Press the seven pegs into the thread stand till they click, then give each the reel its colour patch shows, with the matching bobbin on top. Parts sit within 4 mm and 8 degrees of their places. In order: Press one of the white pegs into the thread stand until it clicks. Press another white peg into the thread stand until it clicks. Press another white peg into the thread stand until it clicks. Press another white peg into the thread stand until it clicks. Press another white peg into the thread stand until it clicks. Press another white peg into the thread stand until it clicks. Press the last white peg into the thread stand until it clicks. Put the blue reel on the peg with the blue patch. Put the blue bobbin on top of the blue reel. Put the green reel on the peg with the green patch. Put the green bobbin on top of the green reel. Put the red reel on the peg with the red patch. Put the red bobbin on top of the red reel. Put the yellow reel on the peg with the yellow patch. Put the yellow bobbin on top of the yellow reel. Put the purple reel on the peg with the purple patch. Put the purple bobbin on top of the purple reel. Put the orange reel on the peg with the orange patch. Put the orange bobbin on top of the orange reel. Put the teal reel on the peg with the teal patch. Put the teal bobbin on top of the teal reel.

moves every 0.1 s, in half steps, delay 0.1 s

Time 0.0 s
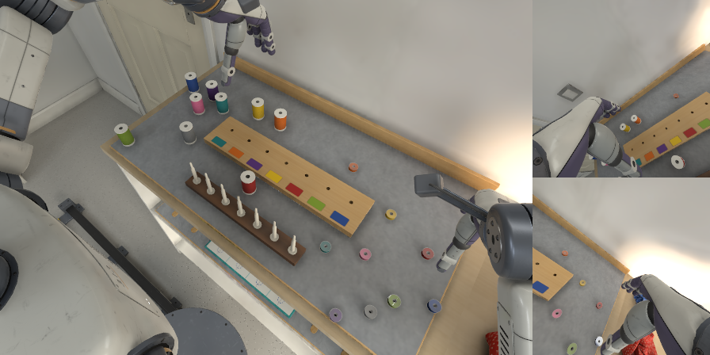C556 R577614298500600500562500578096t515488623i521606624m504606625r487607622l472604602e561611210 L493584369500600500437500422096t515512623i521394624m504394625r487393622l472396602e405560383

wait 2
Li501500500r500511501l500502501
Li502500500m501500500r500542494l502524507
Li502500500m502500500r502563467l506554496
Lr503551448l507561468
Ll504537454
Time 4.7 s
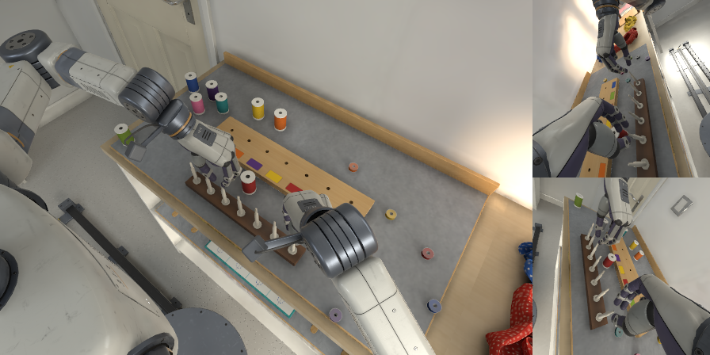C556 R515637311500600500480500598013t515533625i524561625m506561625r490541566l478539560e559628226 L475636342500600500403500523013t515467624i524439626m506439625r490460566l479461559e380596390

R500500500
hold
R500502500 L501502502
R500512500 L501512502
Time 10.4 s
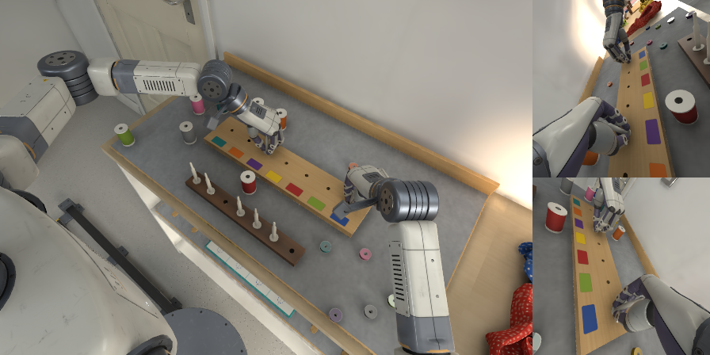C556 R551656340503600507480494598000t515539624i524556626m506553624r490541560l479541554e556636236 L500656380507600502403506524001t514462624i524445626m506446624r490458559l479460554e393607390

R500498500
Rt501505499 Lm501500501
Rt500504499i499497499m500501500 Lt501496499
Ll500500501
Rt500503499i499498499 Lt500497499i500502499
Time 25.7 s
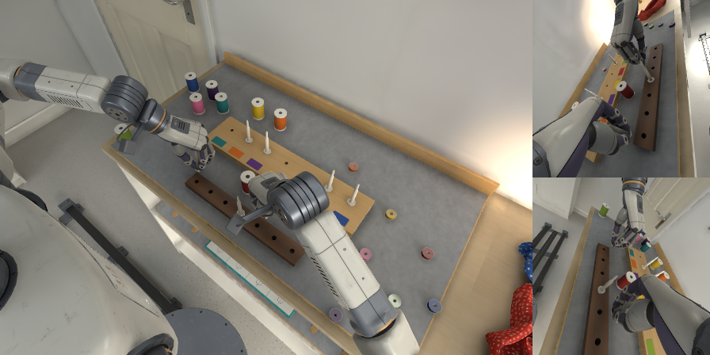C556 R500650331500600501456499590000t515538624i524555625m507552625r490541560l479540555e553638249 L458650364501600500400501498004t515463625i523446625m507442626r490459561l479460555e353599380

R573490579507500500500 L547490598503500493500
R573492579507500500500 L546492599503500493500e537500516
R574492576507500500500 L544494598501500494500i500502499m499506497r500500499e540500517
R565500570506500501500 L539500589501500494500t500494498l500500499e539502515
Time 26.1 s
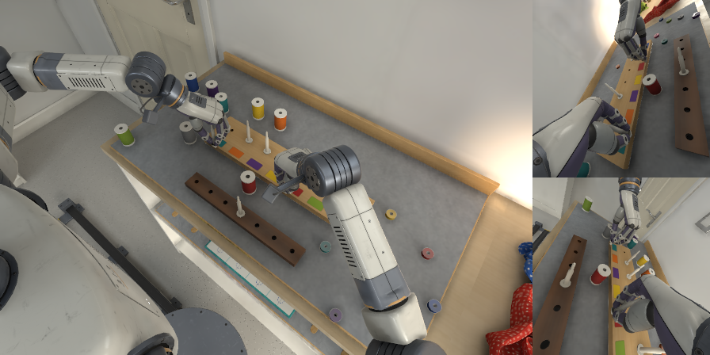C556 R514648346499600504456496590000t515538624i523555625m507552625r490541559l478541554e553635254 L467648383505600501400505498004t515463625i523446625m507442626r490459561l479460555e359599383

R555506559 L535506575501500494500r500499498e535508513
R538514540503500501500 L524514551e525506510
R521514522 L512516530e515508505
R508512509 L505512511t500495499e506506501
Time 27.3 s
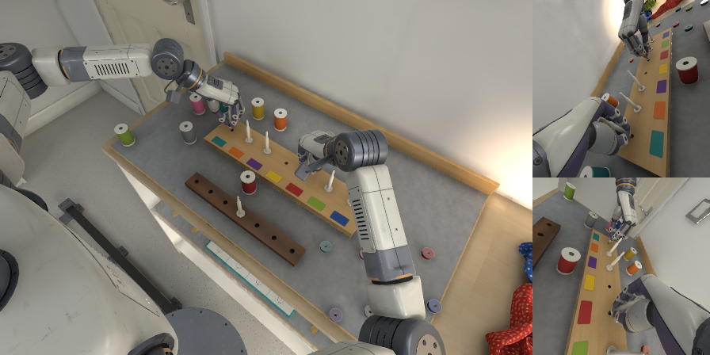C556 R526651359499600508456493589000t515538624i523555625m507552625r490541559l478541553e552634261 L475651399508600501400508498000t515461624i524446626m506445625r490458560l479460555e366601386

R499518503495500503500 L500520500
R499520503 L498520501
R500524500 L500524500
R500528500 L500528500
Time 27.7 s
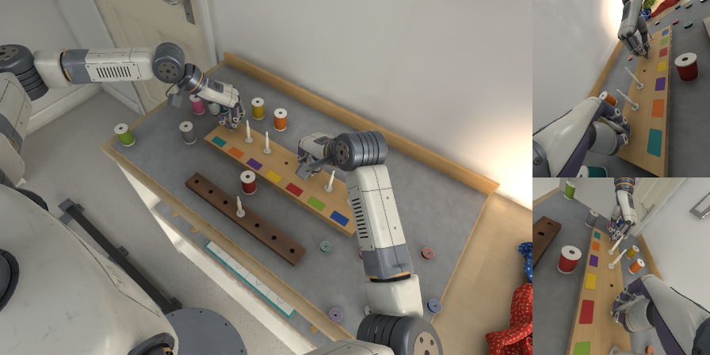C556 R526654360497600505456494589000t515538624i523555625m507552625r490541559l478541553e552635261 L475654399508600501400508498000t515460624i524446626m506445625r490458560l479460555e366602386

R500536500 L500538500i499503499m500502500
R501540502 L500540500498500501500t501495499l500500499
R501542502 L501542502r500500499
R502534503
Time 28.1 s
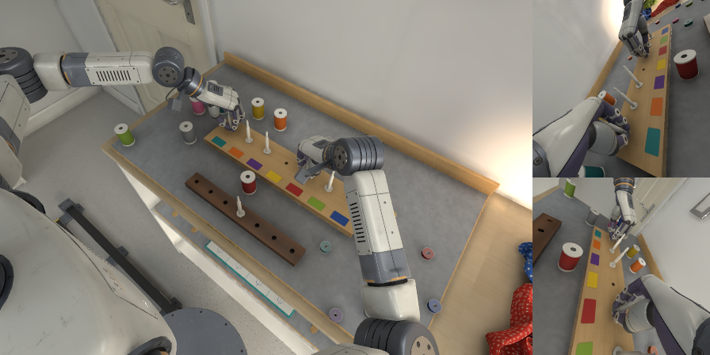C556 R526656359497600506456493589000t515538624i523555625m506551624r490541559l478541553e551636260 L475655399510600502400510498000t515461624i524446625m506446624r490458560l479460555e366603386

R501520502 L501522502
R501508502 L501508502
R501500502 L501502502
R501496502 L501498502
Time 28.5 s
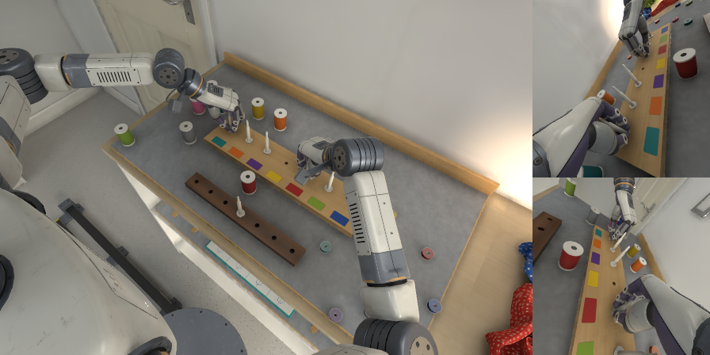C556 R526656360497600506456494589000t515539624i523555625m506551624r490541559l478541553e551636261 L475656399509600501400509498000t515460624i524445626m506446624r490458560l479460554e366603386

hold
L500498500t500495499r500500499
Lt500496499
R500498500 Li499502499r499500500
Lr500500501
Rt500503499i500498499 L500498500t500498500i500501500
R500496500t500499500i500501500m500499500 Lt500499500i501500500m500501500r501500500
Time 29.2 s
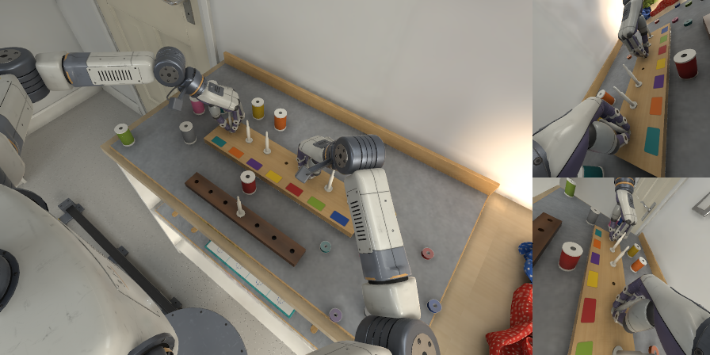C556 R526656360497600505456494589000t516538624i523555625m507552625r490541559l478541553e551636261 L475656399508600501400508498000t515461624i524445626m506446625r490458560l479460554e366603386

Rt500498500i500502500m500502500 L500496500t500502500i500498500m500498500r500500499
R500496500t500496500i500504500m500505500 Lt500504500i500495500m500495500
R500492500t500496500i500505500m500505500 L500490500t500511500i499489500m500489500r500501501l500500501
R500484500t500497500m500504500 L500480500t500519500i500481500m500480500r500500502l500500503
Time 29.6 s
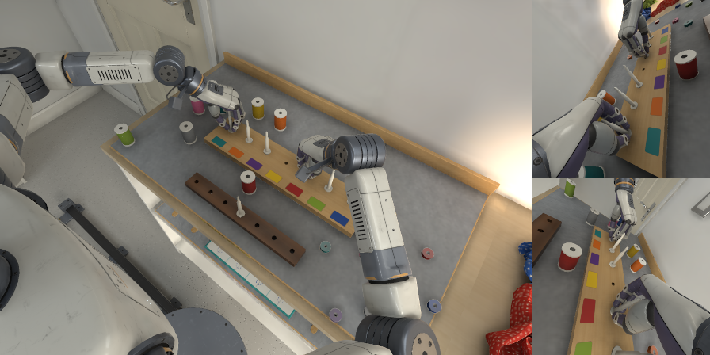C556 R526655360497600505456494589006t516535624i524558625m507555625r490541559l478541553e551636261 L475655399508600501400508498007t515464625i524442626m506443625r490458559l479460554e366603386

R500468500t500499500i500502500m500504500r500500502l500500502 L500460500r500500502
R500452500m500504500 L500438500r500500502l500500503
R500438500 L499424503r499500502e498470501
R499434498r500500502l500500502 L495424508e498470501
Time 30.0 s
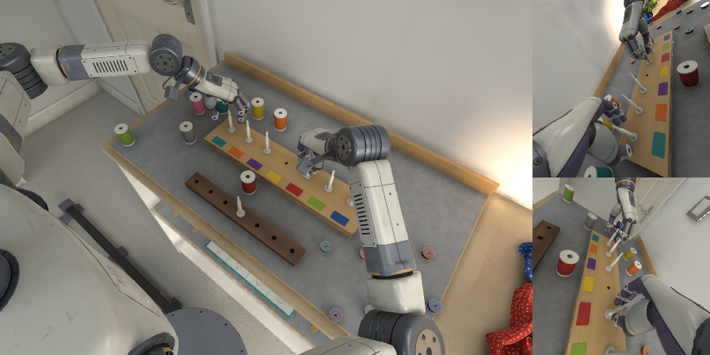C556 R526648360497600505456494589012t516533624i524561625m507560625r490541561l478541555e552633262 L475646400508600501400508498042t515481625i524424626m506424625r490459562l478460557e366601386

R491438494 L485438521500498500500r500500502l500500501e494476499
R476454485498498501500r500500502 L471462540499498503500r500500502e486486497
R458468475498496501500r500500502l500500502 L458482563499496503500
R441480464499492498500 L445498581498496504500r500501501l501501501
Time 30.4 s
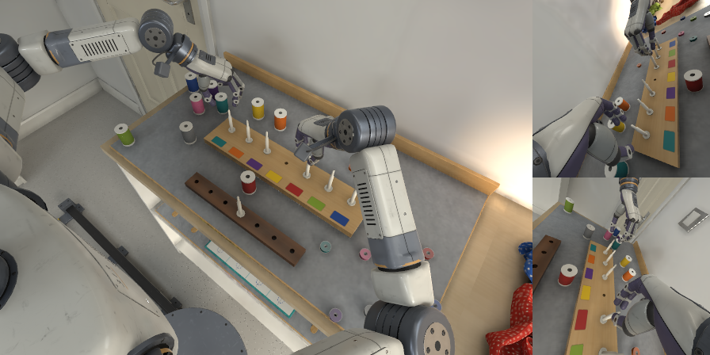C556 R523637358497600505455494589013t516533624i524561625m507561625r490541563l478540557e554628265 L471636405507600501400507497043t515482625i524424626m506424625r490459564l478460558e365596386

R430484455498492497500r500500502 L439508593499496503500r500501501
R421490449496490498500l501499501 L437516594501496504500
R417494446496488498500r500499502l501499501 L437516594501494504500r500500501
R417494446496488498500 L437516594499494506500e500500500
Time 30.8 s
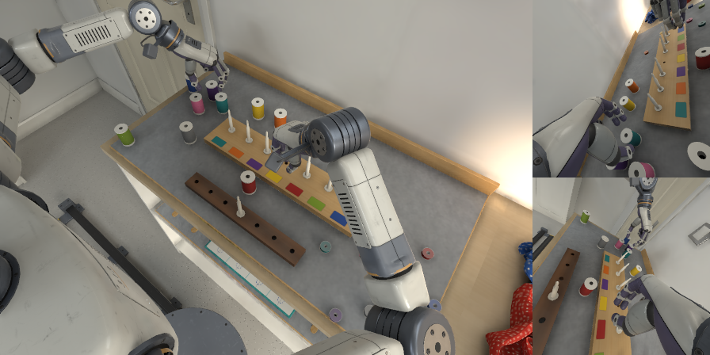C556 R510634349498600503450496586013t516533624i524561625m507561625r490541565l478540559e554629264 L459637422505600501400505494043t515482625i524424626m506424625r490460565l479461559e361597384

R418494448496488498500 L437516594499494506500
R421494449497490499500 L437516594499496506500
R426500453497490499500 L441520589501496504500
R438506459497492499500 L448522577501496504500
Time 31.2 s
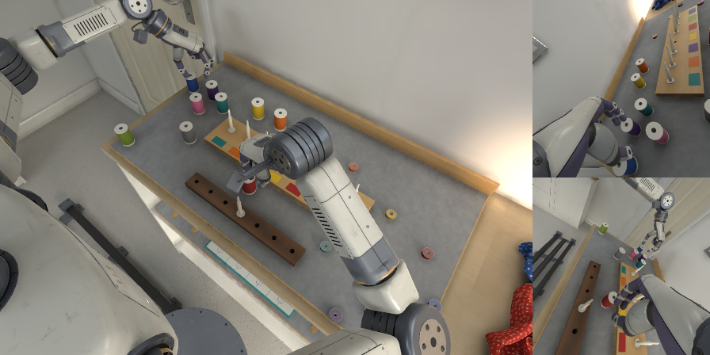C556 R494633339500600502444499583013t516533624i524561625m507561625r490540566l479539559e553629265 L447640440502600499400502490043t515482625i524424626m506424625r490459566l479461559e363597385

R453512471 L462524558
R471516481498498501500 L476526537
R485514491498498501500 L489522519
R495508496
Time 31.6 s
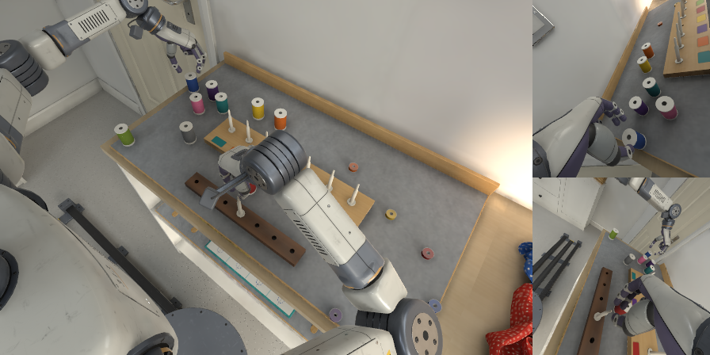C556 R486636334500600500441500581013t516533624i524561625m507561625r490540566l479539559e551631267 L440645450500600499401500489043t515482625i524424626m506424625r490459566l479461559e367599386

hold
hold
R500512500
R500526500
R500544500
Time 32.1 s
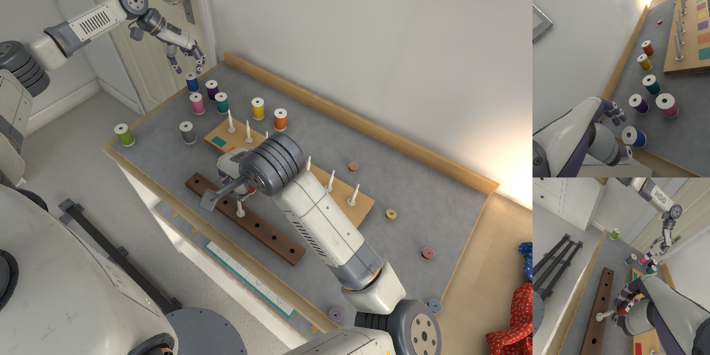C556 R485637333500600500441500581013t516533624i524561625m507561625r490540566l479539559e551632266 L440646451500600500401500489043t515482625i524424626m506424625r490459566l479461559e367600386

R501554502
R500566500
R500568500
R500562500
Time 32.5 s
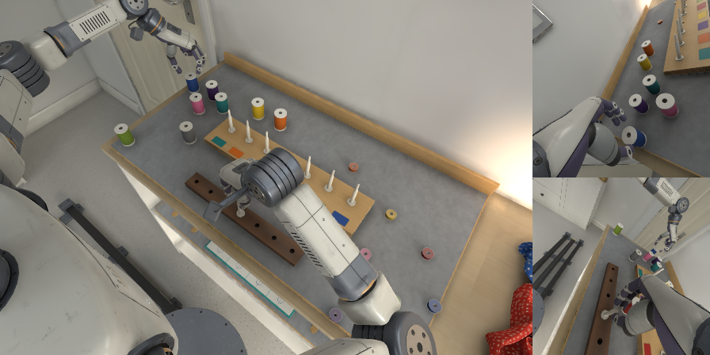C556 R485647333500600500441500581013t516533624i524561625m507561625r490540566l479539559e550637262 L440646451500600500401500489043t515482625i524424626m506424625r490459566l479461559e367600386

R500550500
R500534500
R500520500
R500508500
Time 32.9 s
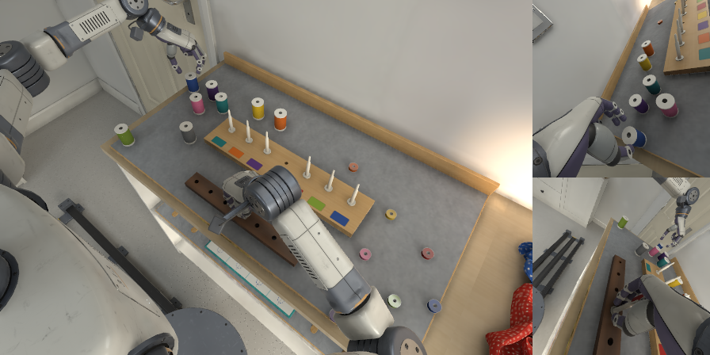C556 R485657333500600500441500580013t516533624i524561625m507561625r490540566l479539559e549642257 L440646451500600500401500489043t515482625i524424626m506424625r490459566l479461559e367600386

hold
hold
hold
Rt499504500i500495500m500495500
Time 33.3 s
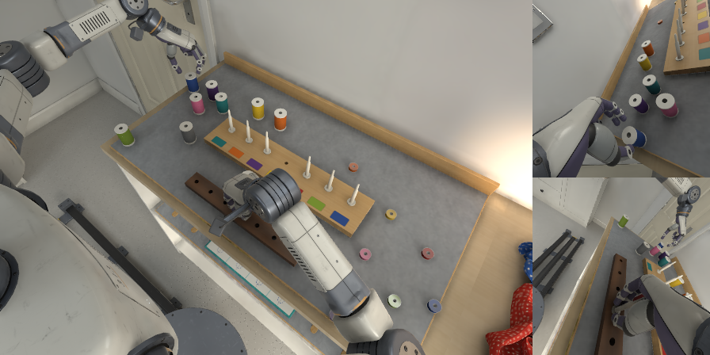C556 R485658333500600500441500581013t516533624i524561625m507561625r490540566l479539559e548642256 L440646451500600500401500489043t515482625i524424626m506424625r490459566l479461559e367600386

hold
Rt500504500i500495500m500495500
Rt500504500i500495500m499500500
Rt500499500i500495500
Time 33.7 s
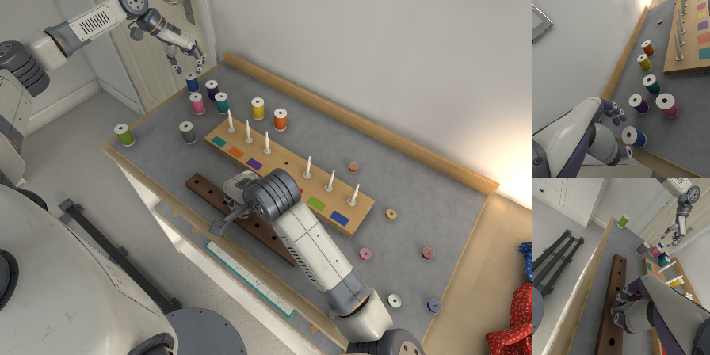C556 R485658333500600500441500581006t515536624i524556625m507558626r490540566l479539559e548642256 L440646451500600500401500489043t515482625i524424626m506424625r490459566l479461559e367600386

Rt500502499i500499499m500497499
Rt501505499i499499499m500496499r500500498l500500499
Rt501505499i499499499r500500497l500500497
R500490500
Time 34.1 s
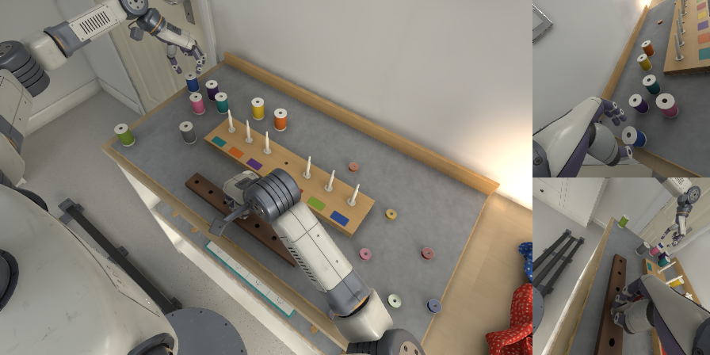C556 R485658333500600500441500581004t515536624i524554625m506558626r490540566l479539559e548642256 L440646451500600500401500489043t515482625i524424626m506424625r490459566l479461559e367600386

R503472501r500500497
R508454509i500497499m500497499l500501498
R517444522r499501498
R533448543503500501500
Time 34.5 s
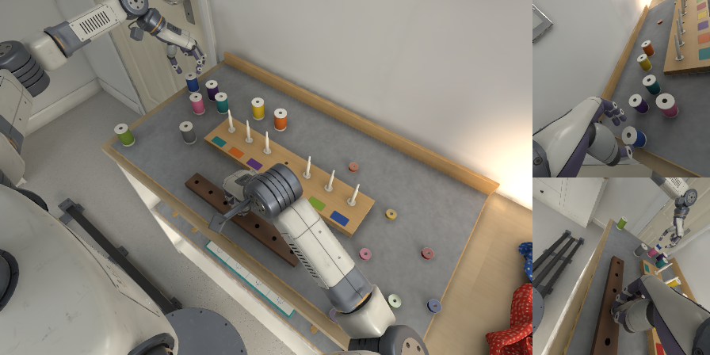C556 R486653334500600500441500580002t515538624i524555626m506555625r491540562l479540556e549640258 L440646451500600500401500489043t515482625i524424626m506424625r490459566l479461559e367600386

R549458564
R563474578504500502500
R568486587504500502500
R571496590507500503500
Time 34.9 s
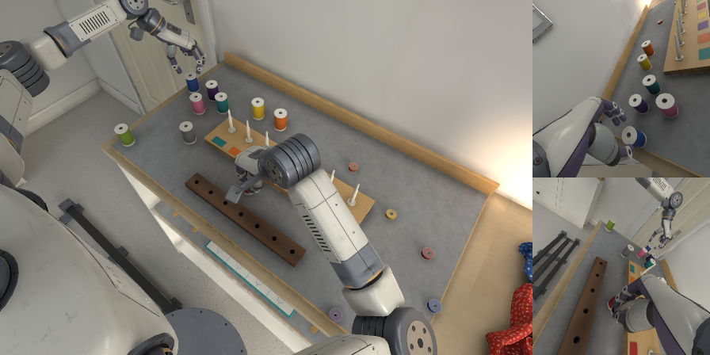C556 R494645345499600502441498580001t515538624i524555625m506554625r490541561l478541555e550634265 L440646451500600500401500489043t515482625i524424626m506424625r490459566l479461559e367600386

R571502590
R566510583506500501500t501504499i499497499
R557520573506500501500t501505498m500499499r500501499
R541528552t501506498i499496499m500498499l501500499
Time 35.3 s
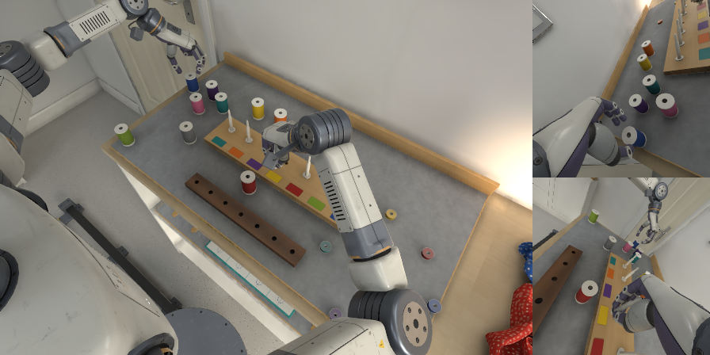C556 R508645362497600504440495580001t515538624i524555625m506554625r490541561l478541555e549631272 L440646451500600500401500489043t515482625i524424626m506424625r490459566l479461559e367600386

R524530530r500501498
R512524514
Rt501503499i499497499m500499500
Rr500500501
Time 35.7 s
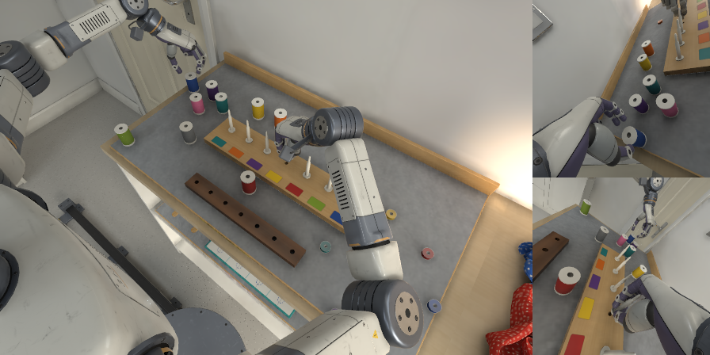C556 R514650369497600506440493580000t515539624i524554626m506553624r490542559l479541554e547632274 L440646451500600500401500489043t515482625i524424626m506424625r490459566l479461559e367600386

hold
hold
R503508501502502511500 L500512500
R504514499503500519500 L500524500
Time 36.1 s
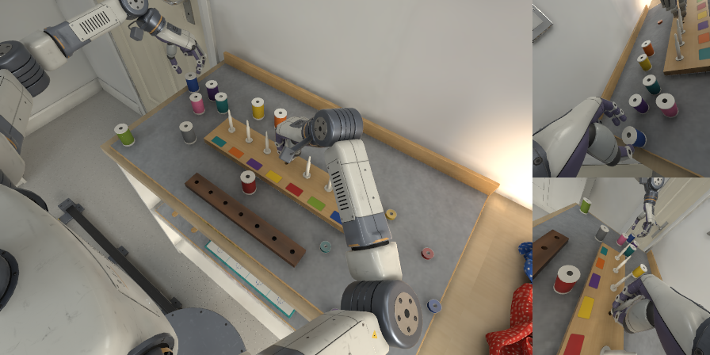C556 R514651369497600506441493580000t515538624i524555626m506553625r490542560l479541554e547632274 L440646451500600500401500489043t515482625i524424626m506424625r490459566l479461559e367600386

R504520499504500517500 L500534500
R503520501 L500536500e499504498
R500524500501500502500 L500530500e499500498
R500528500 L498522501e499500498
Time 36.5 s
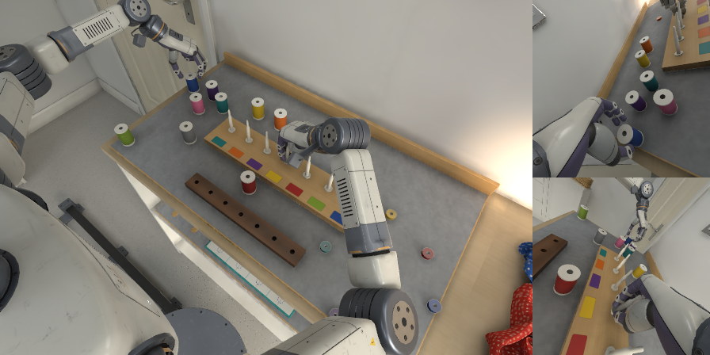C556 R514654370488599508442486580000t515539624i524554626m506553625r490542560l479541554e546636272 L440651451500600500401500489043t515482625i524424626m506424625r490459566l479461559e367602386

R499536498 Le499504498
R500540500t501505499 L501506502
R498540501i499497499r500500499
hold
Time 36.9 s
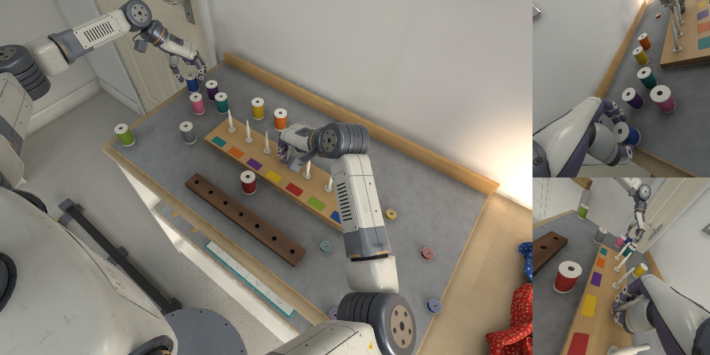C556 R514656369488599510442485580000t515539624i524554626m506553624r490542560l479541554e546637271 L440654450501600500401501489043t515482625i524424626m506424625r490459566l479461559e367602386

R499522503
R499510503
R499502503
R499498503
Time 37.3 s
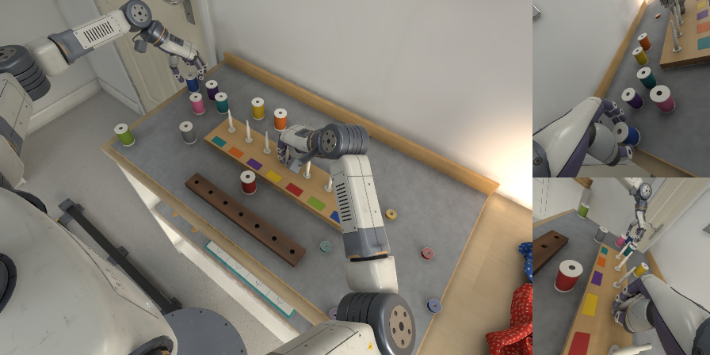C556 R514656369488599509442486580000t515540624i524555626m506553624r490542560l479541554e546638271 L440654450500600500401500489043t515482625i524424626m506424625r490459566l479461559e367602386

R498498501l500500499
R500498500
Rt501504499
Rt501503499i499497499l500500501
Rr500500501
Rt501501499i499499499m500501500 Lt500495500i499506500m500505500
R500496500t500495501i500505500m500508501r500500502l500500502
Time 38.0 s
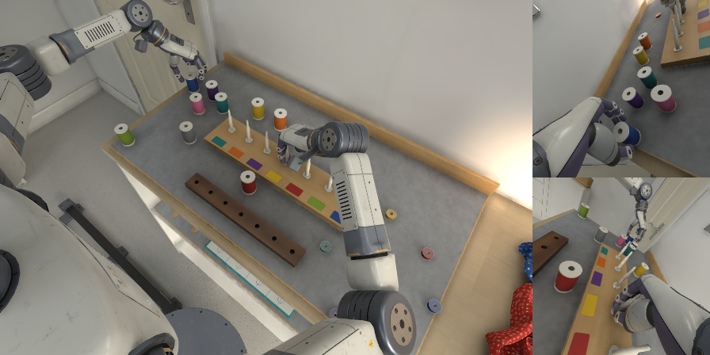C556 R514656369488599508442486580000t515539624i524555626m506553625r490542560l478541554e546637271 L440654451500600500401500489043t515482625i524424626m506424625r490459566l479461559e367602386

Rt500487501i501513500m500514501l500500503 Lt500495500i500506500m500505500
Rt500485501i501514500m500515501r500500502l501499505 Lt500495500i500506500m500505500
R500494500t500489500i500511500m500510500r500500502l501498503 Lt500496500i500506500m500505500
R500486500r500500502l501499502 Lt500500499i500502500m500505500
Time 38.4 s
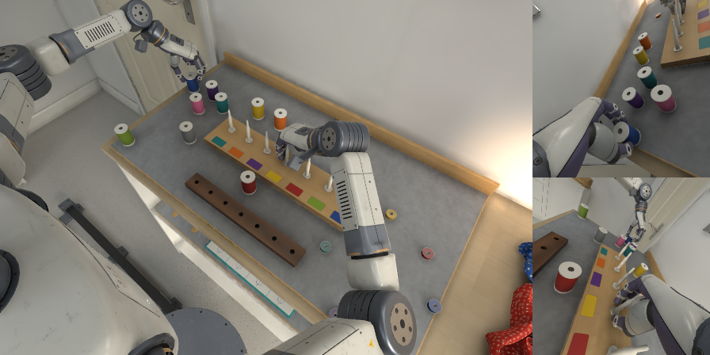C556 R514655369488599508442486580023t515528625i524566626m506566626r490542562l478540557e546637271 L440654451500600500401500489031t515477625i524431626m506430625r490459566l479461559e367602386

R500470500r500500502 Lt500496499i500503499m500501500
R498456501r500500502 Lt501491498i500504499m500501499r500500499l500500499
R498440501 L502488499t501486497i499506498m500503498r500500497l500500497
R500430500r500499501 L503468498m500504498l501500497
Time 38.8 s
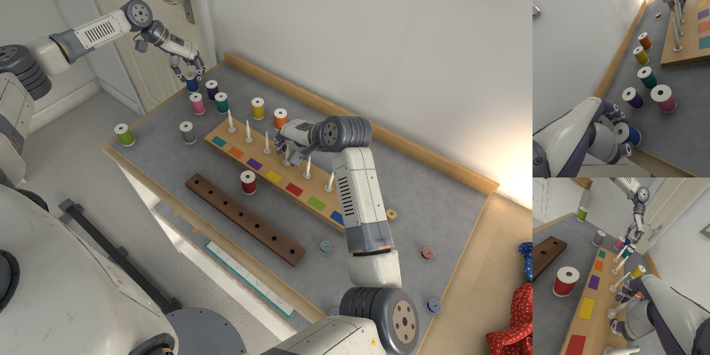C556 R514650369488599508442486580032t515523625i524571626m506571626r490541564l479539559e546635272 L440654451500600500401500489029t515477624i524433626m506432625r490459566l479461559e367602386

R504428495500502500500r500499501 L512442490i499507498m500505498r500500497
R512436485 L526422474r500500497l501499498
R522452471497504499500 L544418454l500500498
R537468457497506499500 L561426439r500500497l500500498
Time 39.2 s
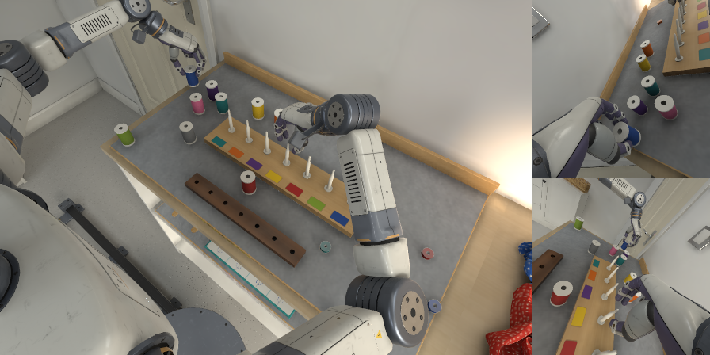C556 R515637369488599508442486580033t515523625i524571626m506571626r490540566l479539559e549629275 L442645449500600500401500489028t515475624i524433625m506432625r490460562l479461556e366599386

R548482442499508498500 L573442426l500500498
R555494433499508498500 L581458419r500499497l500499498e508482505
R558502428497510499500 L586470415e518480505
R560510427496512498500 L586478415
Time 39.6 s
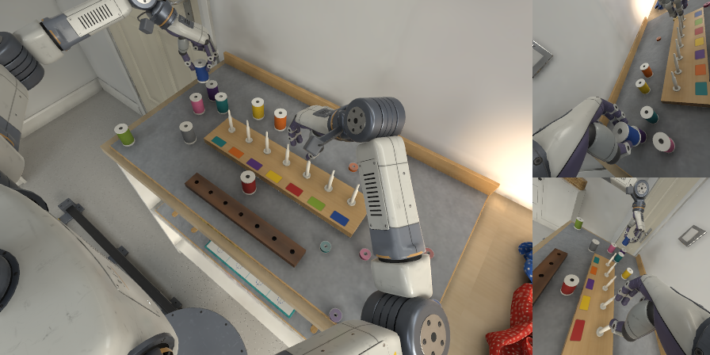C556 R523633359489599508446487583033t515523625i524571626m506571626r490540566l479539559e554628266 L455633436500600500401500489028t515475624i524433625m506432625r490460559l479460553e367595386

R560514427496512498500 L587484414r500499498l500499498
R560516427496512498500 L587488414
R560514427496512498500 L587490414500500500500
R560516427496514498500 L586490413t502488498r499499499e551482509
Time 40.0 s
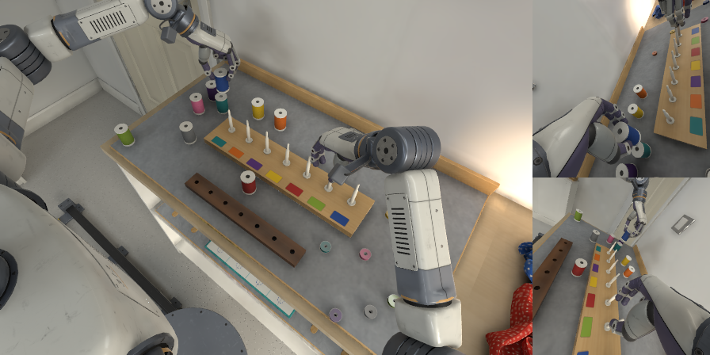C556 R534635345491599507453490587033t515523625i524571626m506571626r490540566l479539559e558628250 L472629419500600500401500489028t515475624i524433625m506432625r490458557l478459551e373592388

R560514427498514497500e510492412 L586490413
R558514428498514497500e507484412 L586490413
R558512429496514498500 L586488413
R558516428496514498500 L586492413
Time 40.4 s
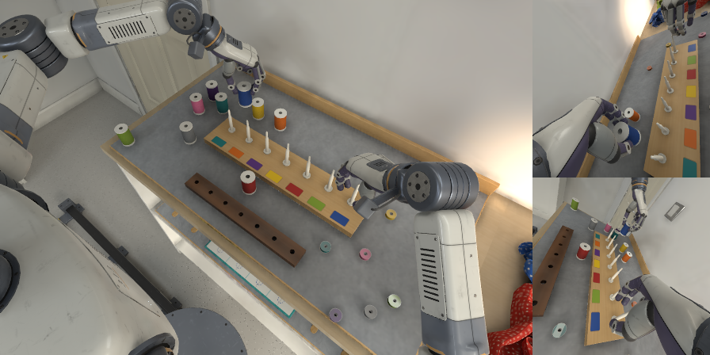C556 R546637330494600506461492592033t515523625i524571626m506571626r490540566l479539559e560627233 L489627403500600500401500489028t515475624i524433625m506432625r490458556l478459551e384588390

R558516428496514498500 L587490414
R558514429496514498500 L587490414
R560514427496514498500 L587488414
R560514427496514498500 L586488413
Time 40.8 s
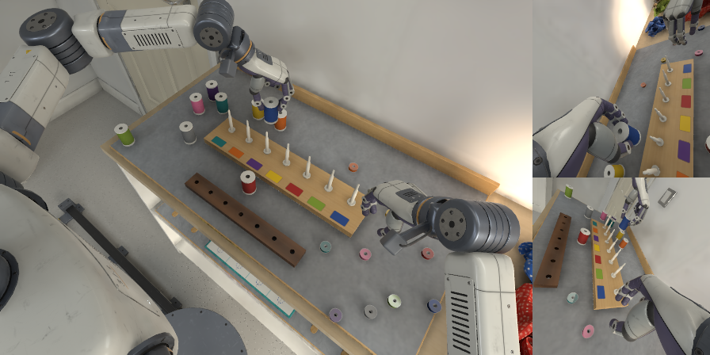C556 R557641317496600504470495595033t515523625i524571626m506571626r490540566l479539559e559623217 L505626386500600500401500489028t515475624i524433625m506432625r490458556l478459551e399586390

R560516427498514497500 L586488413
R558516428498514497500 L586490413e598478472
R558516428496512498500 L587490414
R558518428496510498500 L587490414
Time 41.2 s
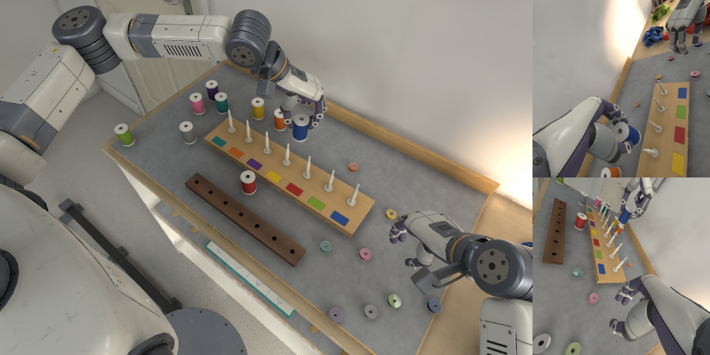C556 R569643302498600503479497598033t515523625i524571626m506571626r490540566l479539559e557616202 L522623369500600500401500489028t515475624i524433625m506432625r490458556l478459551e418583386

R557526430498510497500 L586490415
R553534435498510497500 L586492413
R543540446499508498500 L581498419e587488443
R533542459499506498500 L573508426
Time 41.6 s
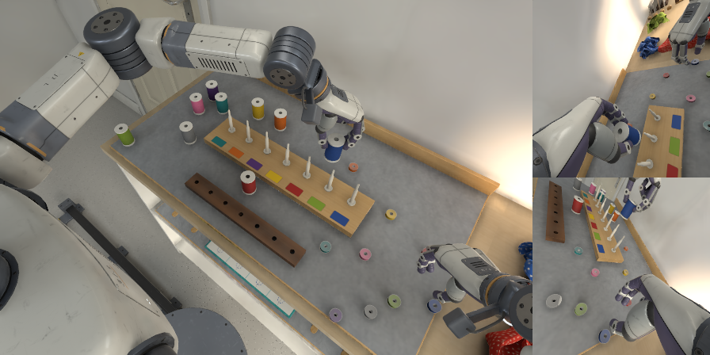C556 R580648289500600501485499599033t515523625i524571626m506571626r490540566l479539559e553606191 L539622352500600500401500489028t515475624i524433625m506432625r490458556l478459551e437581378

R521540474 L555520445
R511534488498504501500 L533528467
R502524496 L516524487
L505514497
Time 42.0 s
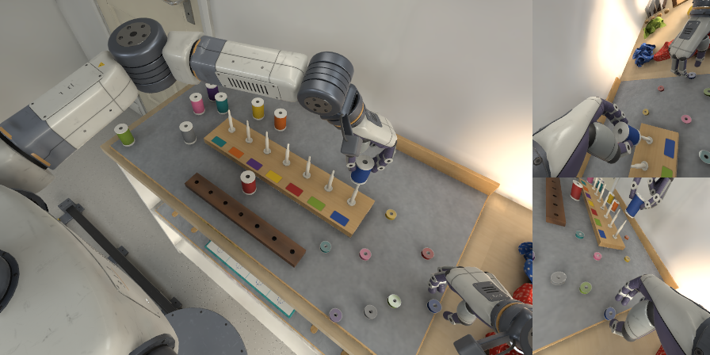C556 R585656283500600500488500599033t515523625i524571626m506571626r490540566l479539559e552602188 L550625341500600500401500489028t515475624i524433625m506432625r490458556l478459551e449581369

hold
R500500500 L499500498
hold
R500502500
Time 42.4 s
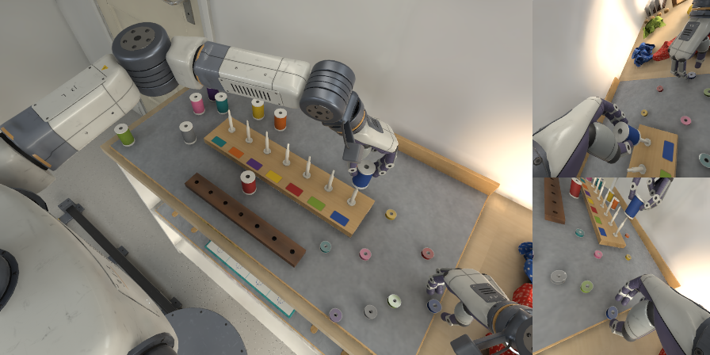C556 R585657283499600500489500599033t515523625i524571626m506571626r490540566l479539559e552602188 L551627340500600500401500489028t515475624i524433625m506432625r490458556l478459551e449582368

R500512500 L498506501
R500522500 L497512499498500501500
R500524500 L497522499
R500518500 L500530500
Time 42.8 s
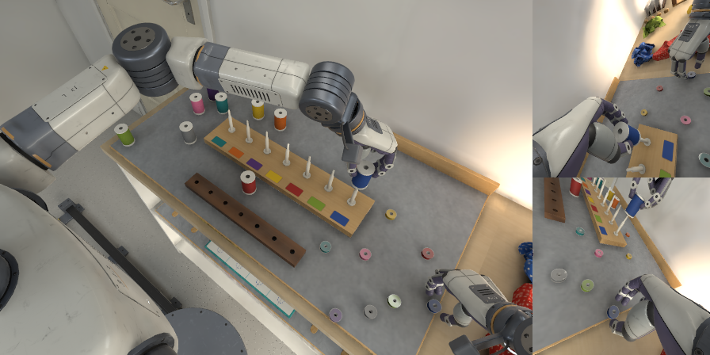C556 R585659283499600500489500599033t515523625i524571626m506571626r490540566l479539559e552603188 L551627340500600500401500489028t515475624i524433625m506432625r490458556l478459551e449583369

R500512500501500497500 L500542500
R500508500 L500552500
L500558500e499524503
L500560500e501524502
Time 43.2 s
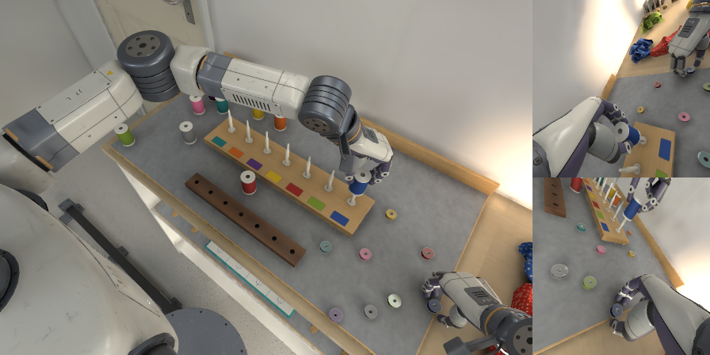C556 R585662283500600500489500599033t515523625i524571626m506571626r490540566l479539559e552603188 L551635340499600499401499489028t515475624i524433625m506432625r490458556l478459551e449587369

L500552500
L499544498
L500528500
L500518500
